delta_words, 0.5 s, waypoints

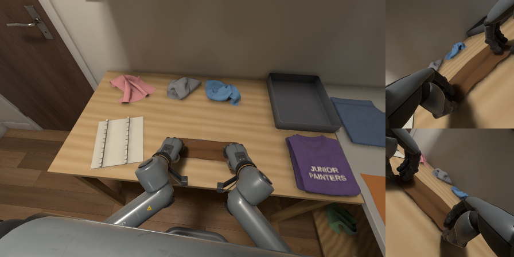R 137 623 294, -1 96 28, -10 -28 96, 15, tips 17 31 123, 25 62 124, 6 62 124, -14 63 121. L -57 624 316, 7 97 25, -24 26 -93, 14, tips 17 -31 124, 25 -62 124, 6 -62 124, -14 -62 121. Base. Head 8 55. Camera 650, 0 82 57, 100 0 0

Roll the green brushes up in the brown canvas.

R left 1 up 16 near 11 tipnear 1 close 1t500500500i500501500m500500500r500500500 L up 15 near 11 tipaway 0 close 1t500500500i500500500m500500500r500500500 B500500500
